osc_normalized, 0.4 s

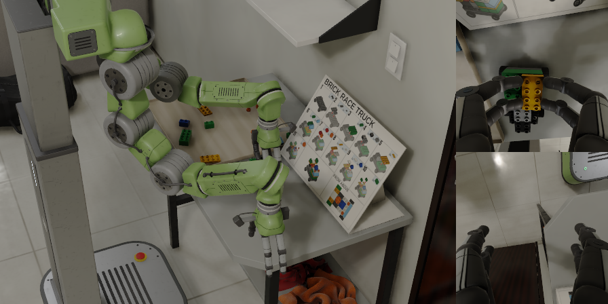R 311 -529 101, 0 0 -100, 14 99 0, 126, tips 18 -74 147, 18 74 147, -18 74 147, -18 -74 147. L 495 -160 60, 0 1 -100, -15 -99 -1, 26, tips 18 22 130, 18 -20 131, -18 -21 131, -18 21 131. Base. Camera -322 -1700 1439, 32 72 -61, 91 -41 0

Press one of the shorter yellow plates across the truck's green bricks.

[0.000, 0.000, 0.000, 0.000, 0.000, 0.000, -1.00, 0.000, 0.000, 0.000, 0.000, 0.000, 0.000, 0.000, 0.000, 0.000, 0.000, 0.000, 0.000, 0.003, 0.002, 0.009, 0.000, 0.000, 0.000, 0.52, 0.000, 0.000, 0.000, 0.000, 0.000, 0.000, 0.000, 0.000, 0.000, 0.000, 0.000, 0.000, 0.000, 0.000, 0.000]
